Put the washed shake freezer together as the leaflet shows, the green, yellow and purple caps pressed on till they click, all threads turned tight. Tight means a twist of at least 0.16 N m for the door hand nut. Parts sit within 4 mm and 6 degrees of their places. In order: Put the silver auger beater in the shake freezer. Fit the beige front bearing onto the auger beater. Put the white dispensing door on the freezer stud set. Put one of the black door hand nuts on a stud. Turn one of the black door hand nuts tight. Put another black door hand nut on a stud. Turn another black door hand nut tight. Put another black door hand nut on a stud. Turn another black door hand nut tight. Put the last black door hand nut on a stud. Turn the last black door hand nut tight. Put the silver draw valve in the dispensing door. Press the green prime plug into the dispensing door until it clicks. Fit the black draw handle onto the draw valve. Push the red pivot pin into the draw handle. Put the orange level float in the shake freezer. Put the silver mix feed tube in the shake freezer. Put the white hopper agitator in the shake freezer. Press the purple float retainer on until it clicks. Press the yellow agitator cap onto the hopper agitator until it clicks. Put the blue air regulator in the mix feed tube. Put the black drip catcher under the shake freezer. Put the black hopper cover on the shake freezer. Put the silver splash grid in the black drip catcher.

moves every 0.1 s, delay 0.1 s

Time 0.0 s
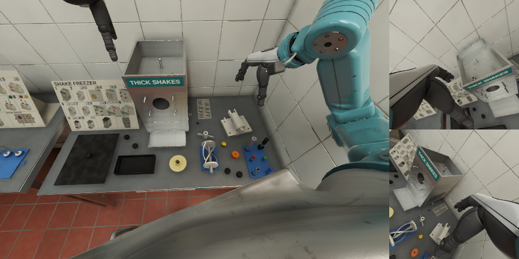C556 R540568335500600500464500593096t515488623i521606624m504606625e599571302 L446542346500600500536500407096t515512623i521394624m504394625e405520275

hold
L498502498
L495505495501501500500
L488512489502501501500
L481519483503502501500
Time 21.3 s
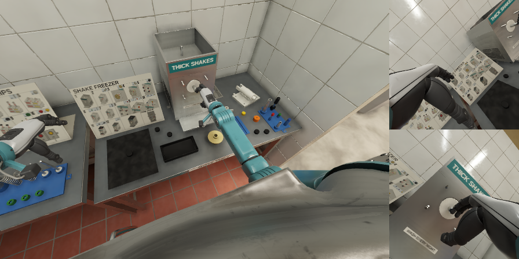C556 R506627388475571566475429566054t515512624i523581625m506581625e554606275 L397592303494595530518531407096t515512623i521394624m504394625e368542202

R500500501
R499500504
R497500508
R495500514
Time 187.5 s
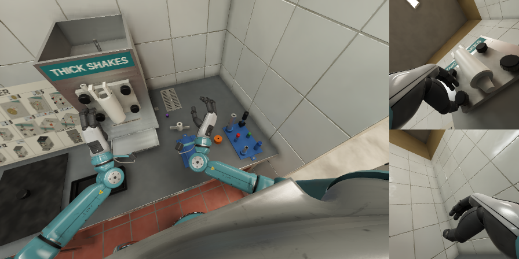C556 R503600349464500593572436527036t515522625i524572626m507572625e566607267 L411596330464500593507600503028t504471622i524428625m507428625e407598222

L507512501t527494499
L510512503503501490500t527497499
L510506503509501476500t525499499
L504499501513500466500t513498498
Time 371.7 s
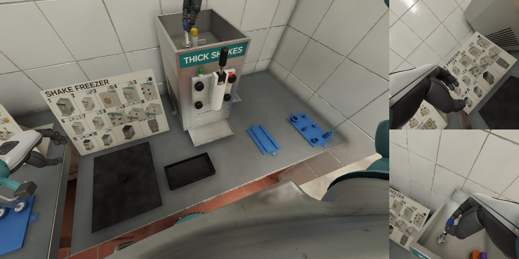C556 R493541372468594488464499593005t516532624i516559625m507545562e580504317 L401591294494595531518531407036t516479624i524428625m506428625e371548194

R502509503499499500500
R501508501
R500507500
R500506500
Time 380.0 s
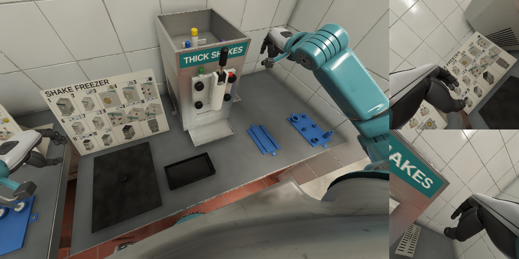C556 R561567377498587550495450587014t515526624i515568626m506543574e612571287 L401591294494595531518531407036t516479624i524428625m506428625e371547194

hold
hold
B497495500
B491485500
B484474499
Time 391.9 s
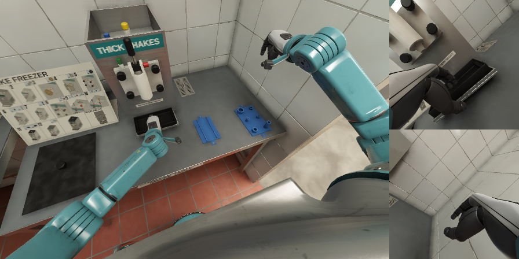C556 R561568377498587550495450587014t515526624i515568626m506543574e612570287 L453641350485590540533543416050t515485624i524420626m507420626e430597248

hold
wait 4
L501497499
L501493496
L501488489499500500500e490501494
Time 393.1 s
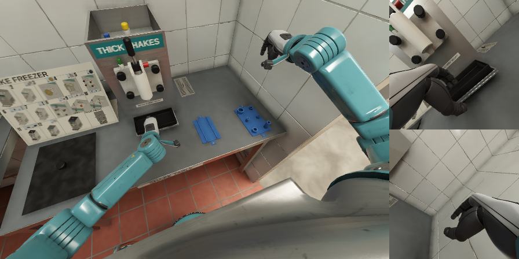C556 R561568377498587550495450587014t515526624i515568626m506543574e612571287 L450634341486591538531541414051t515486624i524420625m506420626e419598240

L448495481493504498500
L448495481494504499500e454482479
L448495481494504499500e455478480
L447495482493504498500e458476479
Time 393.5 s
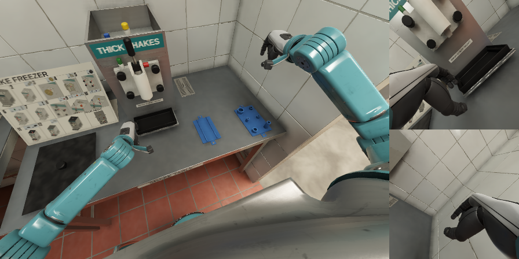C556 R561568377498587550495450587014t515526624i515568626m506543574e612571287 L428633332490595530527531409051t515486624i524420625m506420626e399591230

L447496482493504498500e462474479
L448495481494504499500e465471479
L448495481494503499500
L448496481493503498500
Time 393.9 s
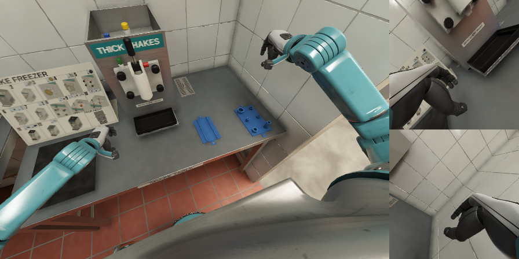C556 R561567377498587550495450587014t515526624i515568626m506543574e612570287 L406631323494598521522522405051t515486624i524420625m506420626e385579221

L447495481493504498500
L447495481493504498500
L448495481493504498500
L449496481494504499500
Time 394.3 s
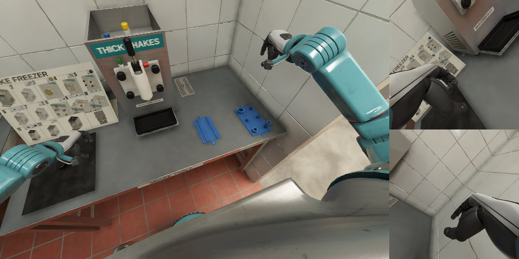C556 R561568377498587550495450587014t515526624i515568626m506543574e612570287 L384629314497599511517512402051t515486624i524420625m506420626e376566214

L449496481494504499500
L452500482494503498500
L458506485494503498500
L471511489
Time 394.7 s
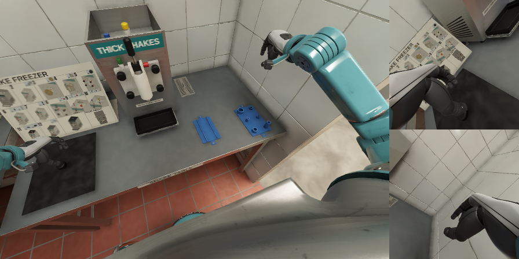C556 R561568377498587550495450587014t515526624i515568626m506543574e612570287 L363628306500600503512503401051t515486624i524420625m506420626e373560213

L486513495498501500500
L496511498
hold
hold
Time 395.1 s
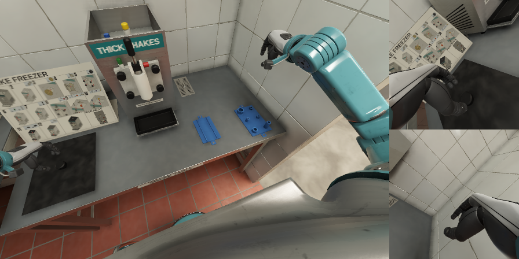C556 R561568377498587550495450587014t515526624i515568626m506543574e612570287 L357633304500600500511500401051t515486624i524420625m506420626e373561214

hold
hold
hold
L500506500t500497500i500501500m500502500
L499513500t500493500i500503500m500504499
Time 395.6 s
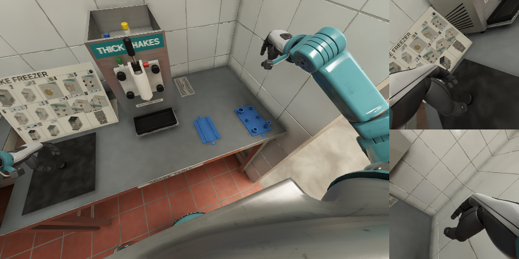C556 R561568377498587550495450587014t515526624i515568626m506543574e612570287 L357633304500600500511500401051t515486624i524420625m506420626e373562214

L500520500t500499500i500502500m500502500
L500522500i500501500
L500519500m500499500
L500514500e503504506
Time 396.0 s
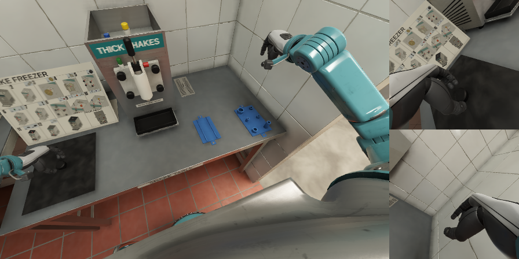C556 R561568377498587550495450587014t515526624i515568626m506543574e612570287 L357642304500600500511500401047t515484624i524422626m506422625e376566216

L500508500
hold
hold
L500500500
Lt500497500i500503500m500503500
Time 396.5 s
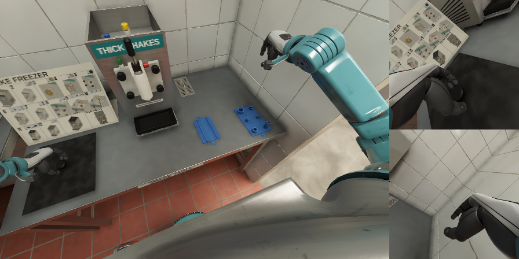C556 R561568377498587550495450587014t515526624i515568626m506543574e612571287 L357644304500600500511500401047t515484624i524422626m506422625e376566217

Lt500495500i500505500m500505500
Li500505500
Lt500496500i500505500m500505500
Lt500496500i500505500m500505500
Li500505500m500505500
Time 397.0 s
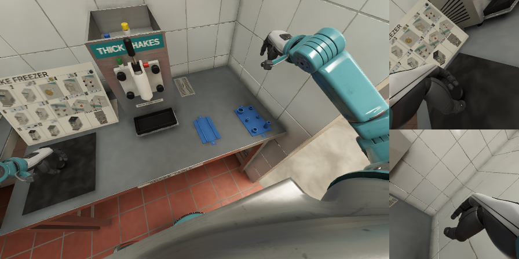C556 R561568377498587550495450587014t515526624i515568626m506543574e612571287 L357644304500600500511500401037t515480624i524428626m506428625e376566217

Lt500496500i500506500m500505500
Lt500496500i500501500m500505500
Lt499500500i500502500m500501500
Lt500493499i499504499m500502499
Lt501487497i499508498m500505498
Lt501488497i499507498m500505498
L500499500t501488497i499508498m500506498
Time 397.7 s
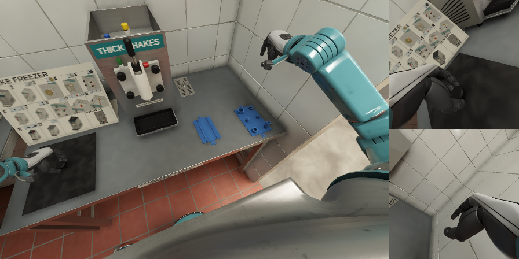C556 R561568377498587550495450587014t515526624i515568626m506543574e612571287 L357644304500600500511500401029t515476624i524432626m506432625e376566217

L500494500t501488497
L500488500i499508498
L500477501t501485497i499509498m500507498
L500468500t501484497i499510498
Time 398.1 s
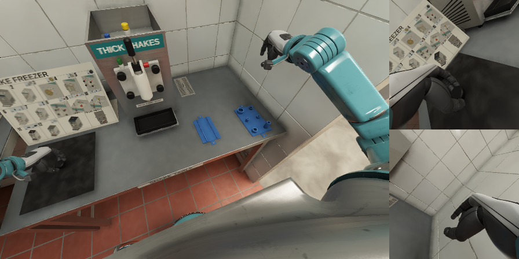C556 R561568377498587550495450587014t515526624i515568626m506543574e612571287 L357639304500600500511500401029t515476624i524432626m506433625e375564216

L500461498t501483496m500508497
L501457496
L503452493m499508497
L504449489
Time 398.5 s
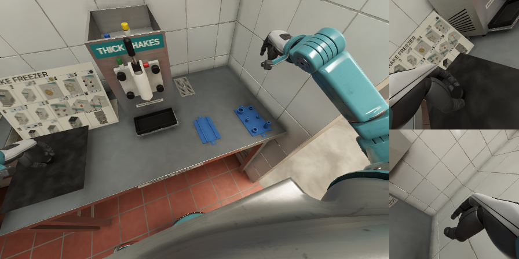C556 R561568377498587550495450587014t515526624i515568626m506543574e612571287 L358619302500600500511500401029t515476624i524433626m506433625e371556209

L504447488
L505446488
L505446488
L505447487
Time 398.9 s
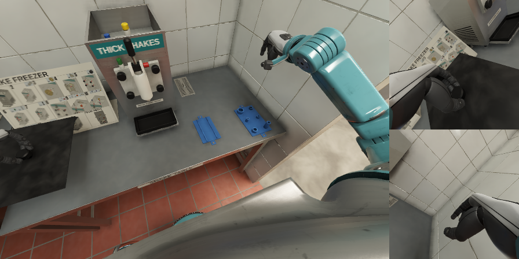C556 R561568377498587550495450587014t515526624i515568626m506543574e612571287 L359599297500600500511500401028t515476624i524433626m506433625e369546201

L505447487
L505447488
L504452490
L503460491
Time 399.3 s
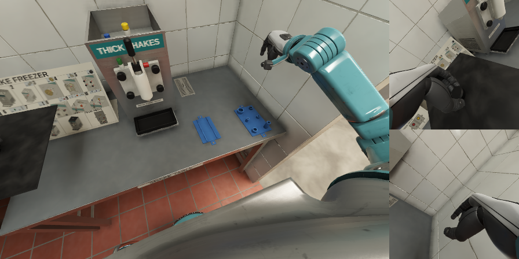C556 R561568377498587550495450587014t515526624i515568626m506543574e612571287 L361578292500600500511500401028t515476624i524433626m506433625e369539197

L502471494
L502482496t503483495
L501491499
hold
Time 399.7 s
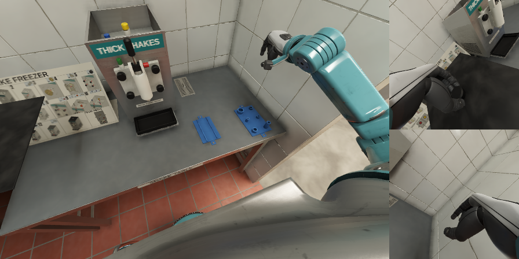C556 R561568377498587550495450587014t515526624i515568626m506543574e612571287 L362569290500600500511500401028t515476624i524432626m506433625e369537196

L500499500
hold
B501500500
B507501500
B519501500
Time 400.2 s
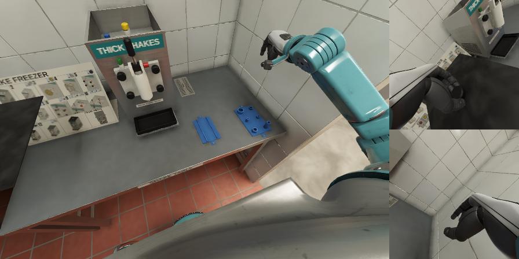C556 R561568377498587550496450587014t515526624i515568626m506543574e611571288 L362569290500600500511500401028t516476624i524432626m506433625e369537197

B532500501
B544500501
B552501501
B558501501
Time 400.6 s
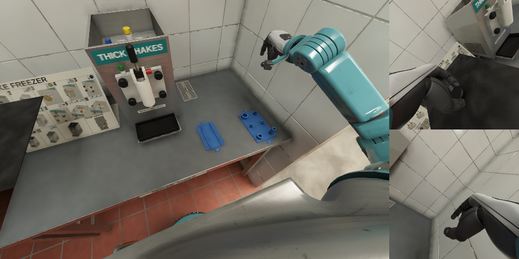C556 R561568377498587550495450587014t515526624i515568626m506543574e610571290 L362569290500600500511500401028t516476624i524432626m506433625e368537199

B560501501
B560501501
B556501501
Lt501483496i498511497 B549501501
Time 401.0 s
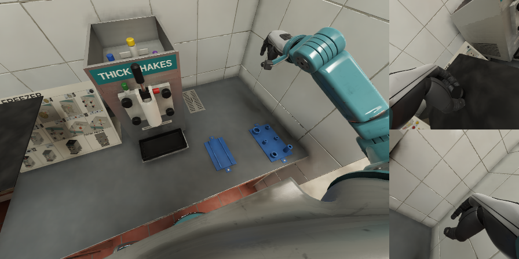C556 R561568377498587549495451587014t515526624i515568626m506543574e612571287 L362569290500600500511500401028t516476624i524432626m506433625e369537195

B539501500
B528501500
B515500500
hold
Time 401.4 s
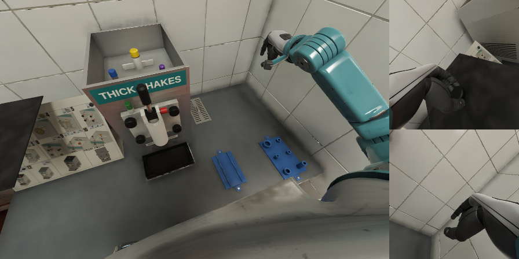C556 R561568377498587549495451587014t515526624i515568626m506543574e612570287 L362569290500600500511500401028t515476624i524432626m506433625e369537196

hold
hold
hold
hold
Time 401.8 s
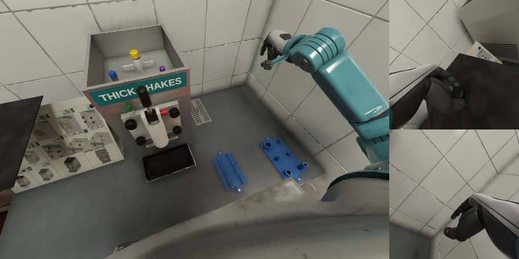C556 R561568377498587550495450587014t515526624i515568626m506543574e612571287 L362569290500600500511500401028t515476624i524433626m506433625e369537196

hold
hold
L504495503
L508490506
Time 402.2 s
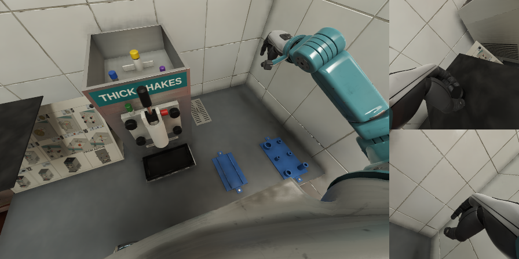C556 R561568377498587550495450587014t515526624i515568626m506543574e612571287 L362569290500600500511500401028t515476624i524433626m506433625e369537197

L516482511
L524474516
L530467521
L533464524
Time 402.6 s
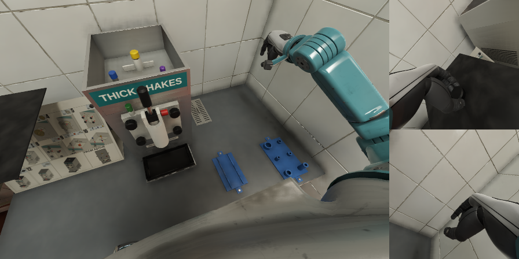C556 R561568377498587550495450587014t515526624i515568626m506543574e612571287 L370561296500600500511500401028t515476624i524433626m506433625e368539207

L535462525
L535462525
L535462525
L535462525
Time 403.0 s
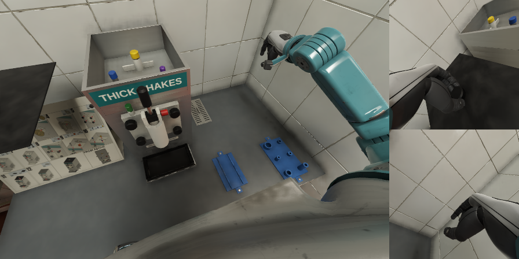C556 R561568377498587550496450587014t515526624i515568626m506543574e612571287 L385545306500600500511500401028t515476624i524433626m506433625e371537228

L536463525
L537465525e519476542
L539469527e522475539
L541475529e525477537
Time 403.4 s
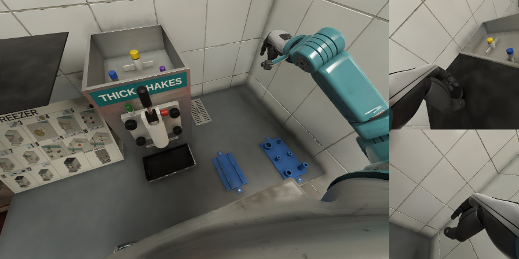C556 R561568377498587550496450587014t515526624i515568626m506543574e612571287 L400530317500600500511500401028t515476624i524433626m506433625e379527247

L543483531
L545490532
L546497532
L546503532501501500500
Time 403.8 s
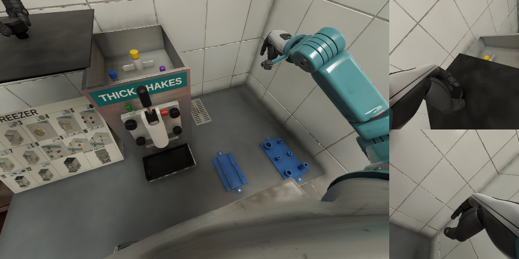C556 R561568377498587550496450587014t515526624i515568626m506543574e612571287 L418523331500600499511499401028t515476624i524433626m506433625e392520262

L545507532
L545509532
L545510532
L544511530
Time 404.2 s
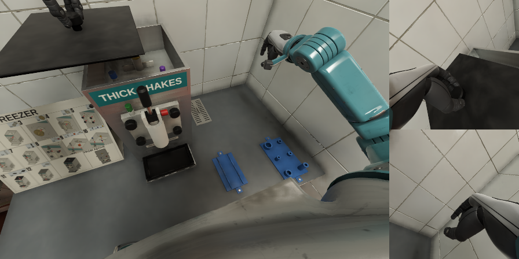C556 R561568377498587550496450587014t515526624i515568626m506543574e612571287 L438527345500600499510499401028t515476624i524433626m506433625e407519273

L538514526
L529518521
L517518513e511505505
L506514505
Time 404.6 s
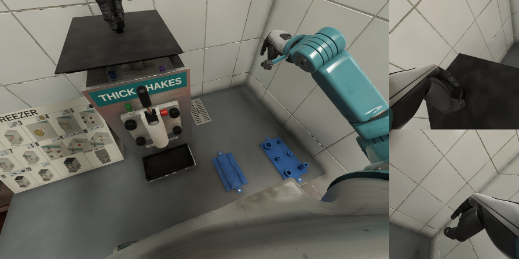C556 R561568377498587549496450587014t515526624i515568626m506543574e612570287 L453535355500600500510500401028t515476624i524433626m506433625e418520278

L501507500
hold
hold
hold
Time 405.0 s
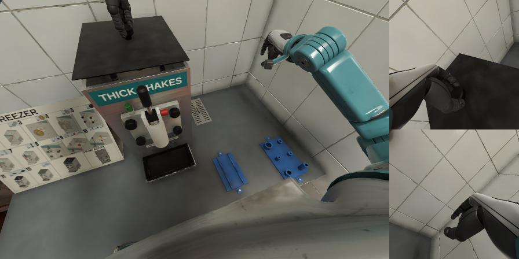C556 R561567377498587550495450587014t515526624i515568626m506543574e612570287 L454536356500600500510500401028t515476624i524433626m506433625e417521278

L499499500
hold
hold
hold
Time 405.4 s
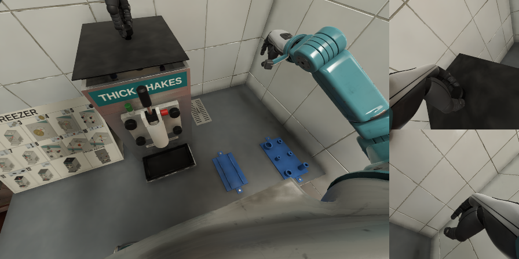C556 R561567377498587550495450587014t515526624i515568626m506543574e612570287 L453536356500600500510500401028t515476624i524433626m506433625e417521278

hold
L500501500498500500500
L499503499497500500500
L500505499t501483496m500507498
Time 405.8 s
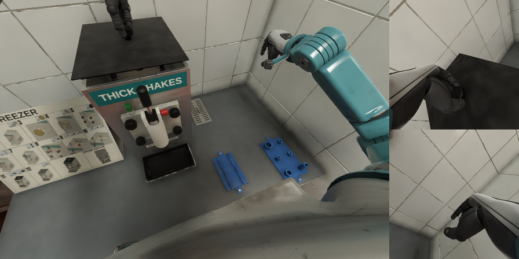C556 R561567377498587550495450587014t515526624i515568626m506543574e612570287 L453537355500600498510498401028t515476624i524433626m506433625e418521278

L500507500499500500500
L501505502
L502502503
L502501503501500500500
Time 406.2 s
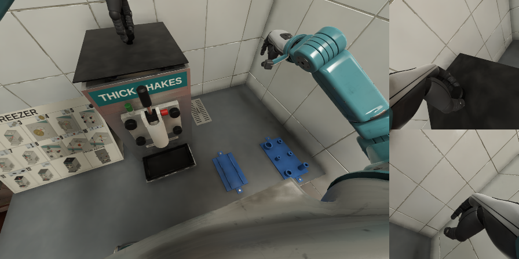C556 R561567377498587550495450587014t515526624i515568626m506543574e612570287 L453540356500600497510497401028t515476624i524433626m506433625e419522279

L501502502
L500504500502500499500
L499505498503500498500
L499504497503500498500
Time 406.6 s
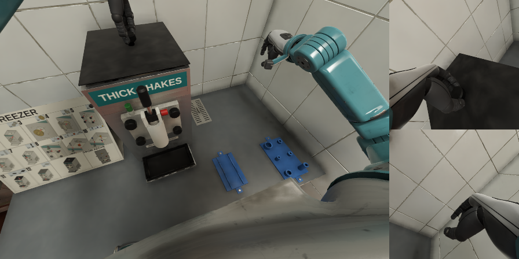C556 R561567377498587550495450587014t515526624i515568626m506543574e612570287 L454541356501600500510500401028t515476624i524433626m506433625e417524278

L499502498
L500500499500500500500
hold
hold
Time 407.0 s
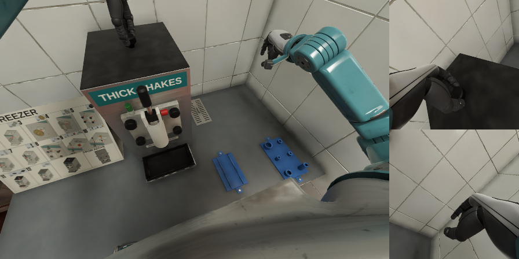C556 R561567377498587550495450587014t515526624i515568626m506543574e612570287 L453542356502600501510501401028t515476624i524433626m506433625e415525278

R498503500500498499500t500497500i500502500 L499501499t501487497i499508498m500505498
R495506500501496498500 Lt500496499i500503499m500502499
R491511499502493496500i500502500 Lt500501500i500499500m500499500
R487517499503489493500 L500500500t500501500i500499500m500499500
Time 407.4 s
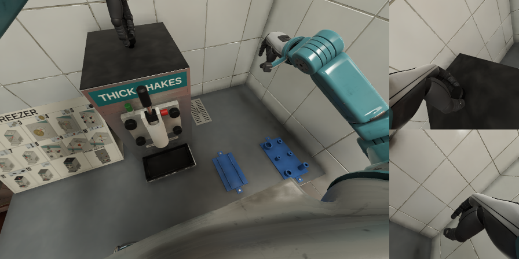C556 R559570377498586551489449586018t515524624i515569626m506543574e612571286 L453542356502600501510501401030t515477624i524432626m506433625e415525278

R484522500504486491500 L500495500t500502500i500498500m500498500
R482524500504485491500 L499488499t500502500i500498500m500498500
R481525499504484491500 L496478495501500500500t500506500i499493500m500493500
R481526499505484491500 L491472488502500500500t500504500i500494500
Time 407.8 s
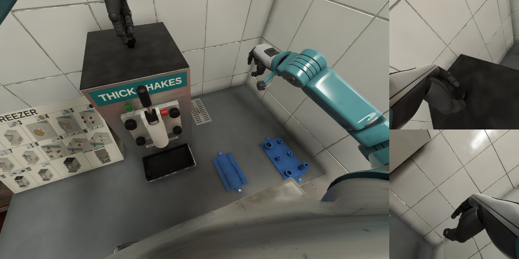C556 R551580377498583555464448577018t515523624i515570626m506543574e613572283 L453537355502600502510501401036t515480624i524428626m506429625e415523278

R481526500505483491500 L480479476503499501500t500502500
R481526500504483490500 L470489464505498501500i500499499
R481525499504484490500 L464498458505498501500t500499500
R481524499504484490500 L464503457505498501500e453513468
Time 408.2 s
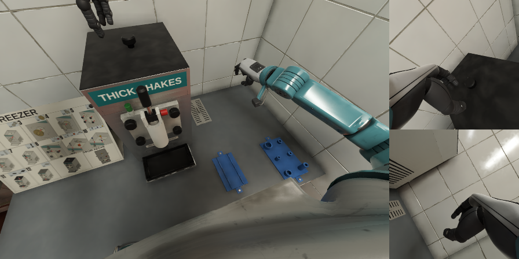C556 R543591377496580560439450562018t515523624i515570626m506543574e613571284 L441531342501600509512509401043t515482624i524424625m506425625e401525270

R482525500504484491500 L466510458505498501500
R482526500504484491500 L467517459505499501500
R481526500504484490500 L468526462504499501500
R481525500504483490500 L471532466503499501500
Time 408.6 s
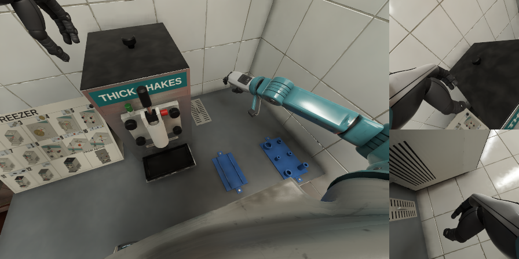C556 R535602377493577564420457542018t515523624i515570626m506543574e611570288 L427538325499598517514517403042t515482624i523424625m506425625e383533254

R481525500504483491500 L475539470503499501500
R482526500504484491500 L477543472503499501500
R481526499504484490500 L479545474503499501500
R481525499504483490500 L480545476503499501500
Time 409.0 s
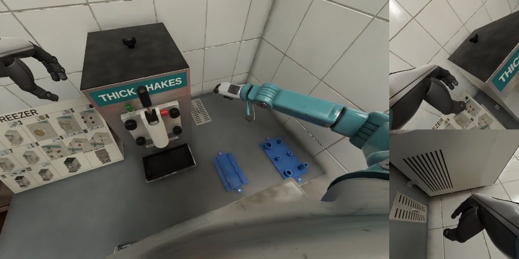C556 R526613377487574566407468518018t515523624i515570626m506543574e608566296 L417555313496597522515523404042t515482624i523424625m506425625e373545233

R481525499504483490500 L480546477502499500500
R482526499504484491500 L480546477502499500500
R482526499503485491500 L481544477503499501500e494498447
R483524500503485491500 L482542478503499501500
